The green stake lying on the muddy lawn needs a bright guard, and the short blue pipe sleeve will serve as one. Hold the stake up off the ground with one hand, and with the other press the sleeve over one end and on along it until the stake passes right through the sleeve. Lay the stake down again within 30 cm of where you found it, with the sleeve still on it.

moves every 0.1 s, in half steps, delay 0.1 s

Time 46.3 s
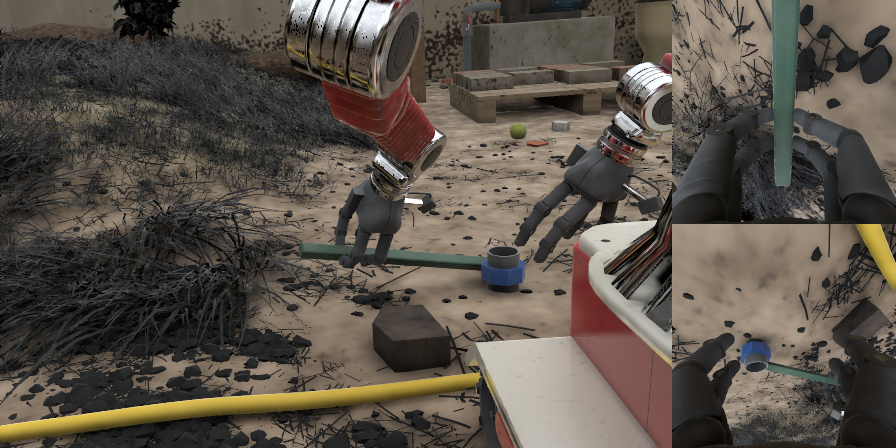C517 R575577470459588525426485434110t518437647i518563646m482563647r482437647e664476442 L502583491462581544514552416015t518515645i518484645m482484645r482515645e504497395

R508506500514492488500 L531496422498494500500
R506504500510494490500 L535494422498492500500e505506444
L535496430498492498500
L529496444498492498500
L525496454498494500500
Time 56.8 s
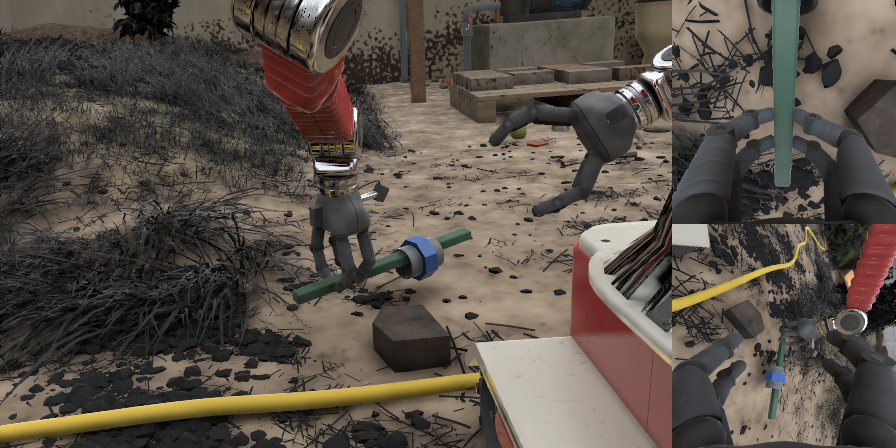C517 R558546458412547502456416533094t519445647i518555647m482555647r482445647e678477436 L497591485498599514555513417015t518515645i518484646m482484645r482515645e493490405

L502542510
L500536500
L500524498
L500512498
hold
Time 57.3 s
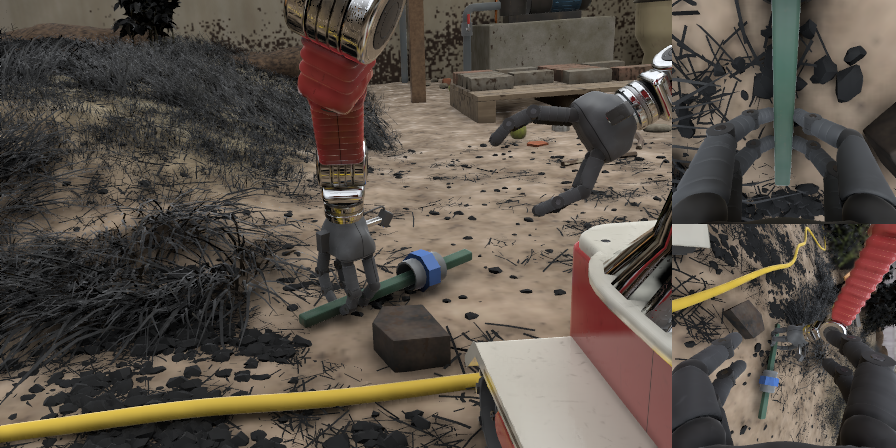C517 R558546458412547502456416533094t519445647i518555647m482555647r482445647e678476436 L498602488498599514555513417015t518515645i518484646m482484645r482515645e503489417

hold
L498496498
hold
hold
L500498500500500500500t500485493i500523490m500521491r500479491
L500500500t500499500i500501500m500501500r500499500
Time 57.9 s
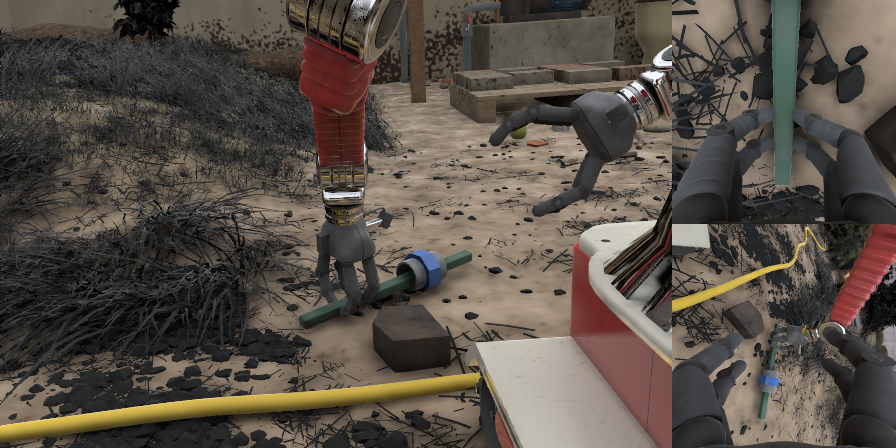C517 R558546458412547502456416533094t519445647i518555647m482555647r482445647e678477436 L498602488498599514555513417015t518515645i518484646m482484645r482515645e504489417

L500496500t500501500i500499500m500499500r500501500
L500490500
L500472500t500500499i500500499
L500448498t500500499m500500499r500500499
L500426494t500504500i500496500m500496500r500504500
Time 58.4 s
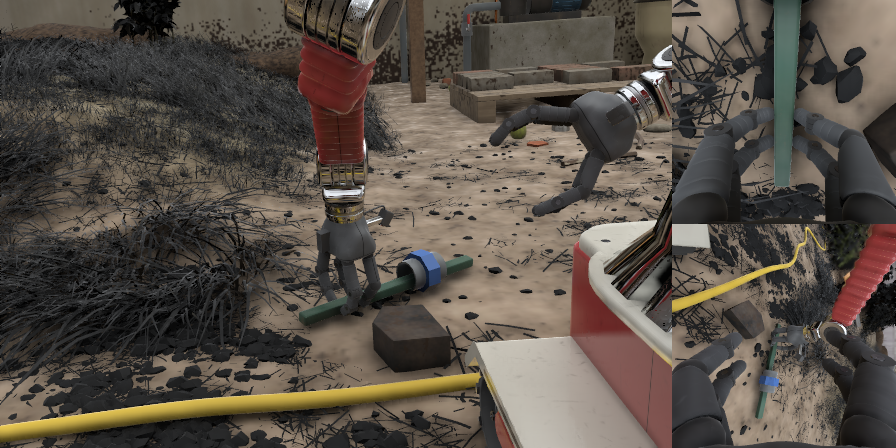C517 R558546457412547502456416533094t519445647i518555647m482555647r482445647e678477436 L498599488497599514555513417021t518518645i518481646m482481646r482518646e500490413

L500414490t500511500i500490500m500490500r500511500
L500408484t500514501i500487501m500487501r500515501
L500408478t500514501i500487500m500487500r500514500
L500422478t500512501i500488500m500488500r500512500e454486463
L500436480t500511500i500488500m500488500r500511500e462486474
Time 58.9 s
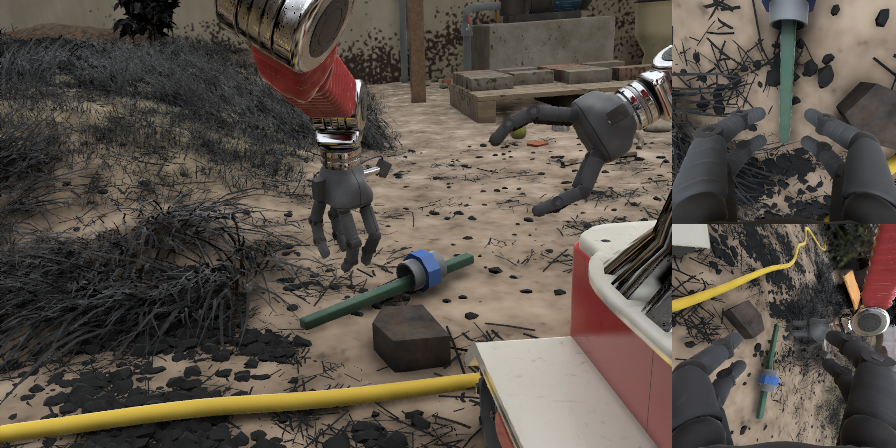C517 R558546457412547502456416533094t519445647i518555647m482555647r482445647e678477436 L498576484497599514555513417050t518534646i518468646m482468646r482533646e486488399

L500458486t500509500i500489500m500489500r500510500e478490484
L502482494e494496496
Le500500502
hold
hold
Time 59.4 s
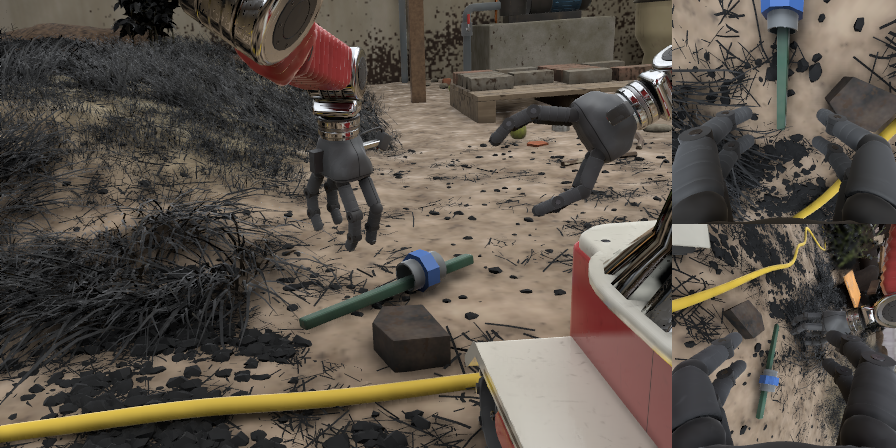C517 R558546457412547502456416533094t519445647i518555647m482555647r482445647e678477436 L498569481498599514555513417072t518544646i518456646m482456646r482544646e483487396

hold
hold
hold
hold
hold
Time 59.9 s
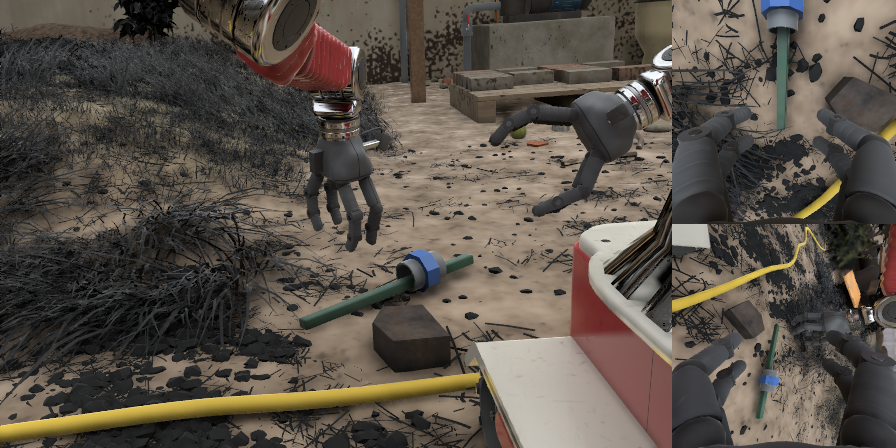C517 R558546457412547502456416533094t519445647i518555647m482555647r482445647e678477436 L498569481498599514555513417073t518544646i518456646m482455646r482544646e483487396

hold
hold
hold
hold
hold
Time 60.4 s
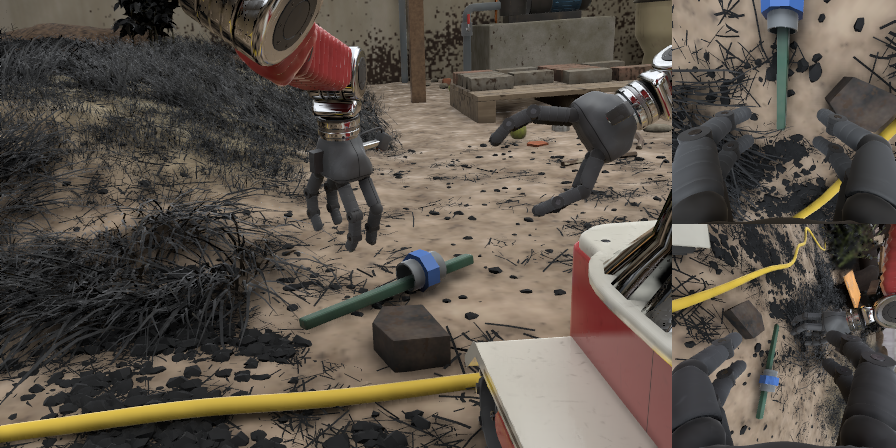C517 R558546457412547502456416533094t519445647i518555647m482555647r482445647e678477436 L498569481498599514555513417073t518544646i518456646m482455646r482544646e483487396

done
